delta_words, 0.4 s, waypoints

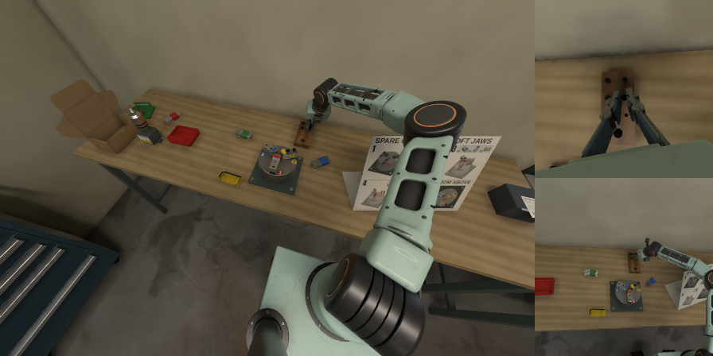R 221 612 721, 4 90 43, 100 -1 -8, 12. Base. Camera 1517, 0 84 55, 100 0 0

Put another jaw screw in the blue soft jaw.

R left 9 up 49 near 9 tipnear 1 ccw 1 close 12 B500500500
